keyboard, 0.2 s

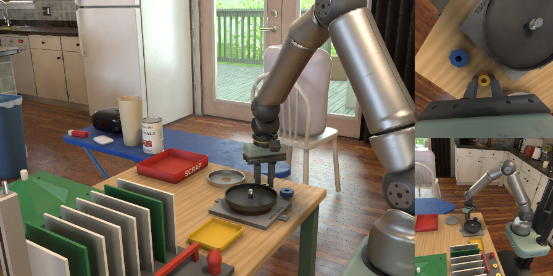R 148 511 1115, 0 100 0, -97 0 -25, 27. Base. Camera 533, -1 32 95, 100 2 0

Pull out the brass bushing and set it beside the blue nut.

> f6 x26
